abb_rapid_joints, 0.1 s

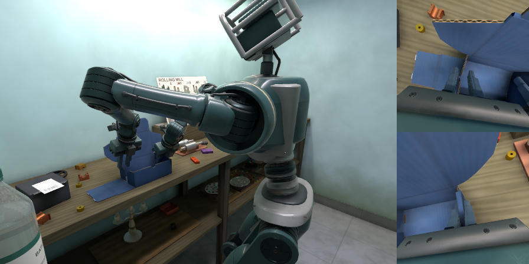R joints 92 12 -116 101 -127 78 -63, 493 -35 40, 55 -16 -82, -28 -96 0, 9. L joints 108 33 -125 99 83 -50 54, 535 142 80, 34 -9 -94, -27 -96 0, 24. Torso joints 408. Base. Camera -116 735 449, 45 -85 -27, -89 -46 0
T_ROB_R: MoveAbsJ [92.4,11.5,-115.5,101.2,-127.1,78.0,-62.9], vmax, fine, tool0;
T_ROB_R: g_MoveTo 8.7;
T_ROB_L: MoveAbsJ [107.9,32.8,-125.2,99.5,83.4,-49.6,53.9], vmax, fine, tool0;
T_ROB_L: g_MoveTo 23.8;
Set_torso [408.2];
Set_base [0.0,0.0,0.0];

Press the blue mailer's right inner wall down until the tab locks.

T_ROB_R: MoveAbsJ [91.9,11.7,-115.9,101.1,-127.5,77.2,-63.1], vmax, fine, tool0;
T_ROB_R: g_MoveTo 4.1;
T_ROB_L: MoveAbsJ [103.2,31.7,-123.4,96.1,80.6,-49.3,54.2], vmax, fine, tool0;
Set_base [-0.1,0.1,0.0];
